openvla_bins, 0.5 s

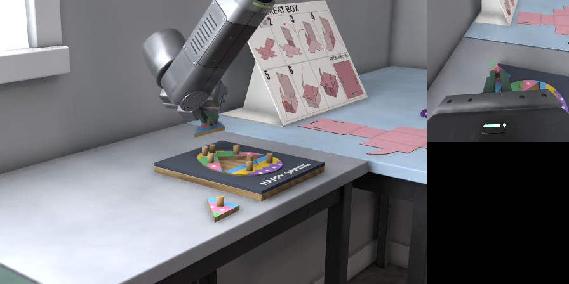R -8 -49 1270, 29 40 87, 93 10 -35, 10. Camera 1158, 0 -96 -27

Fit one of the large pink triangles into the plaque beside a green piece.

149 144 75 107 63 115 0
